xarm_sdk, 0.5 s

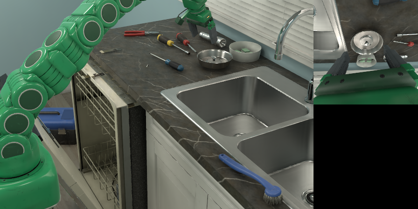R 885 225 319, 36 10 -93, -26 97 0, 94. Camera -85 -1237 974, 40 78 -48, 89 -46 0
arm.set_servo_cartesian([884.6, 225.1, 318.9, -179.9, 21.9, -164.8])
arm.set_gripper_position(846)

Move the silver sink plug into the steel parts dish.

finish()
